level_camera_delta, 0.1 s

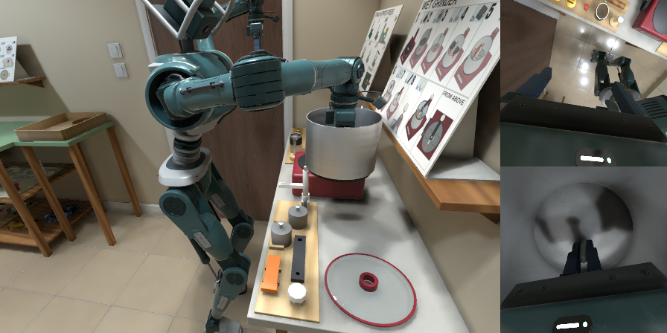R 229 307 674, 0 100 0, -21 0 -98, 12. L 30 87 1252, 0 100 0, -8 0 -100, 110. Base. Camera 551, -3 45 89, 100 7 0

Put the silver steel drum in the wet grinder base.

R495489554500499500488 L499500501500500500500 B500500500
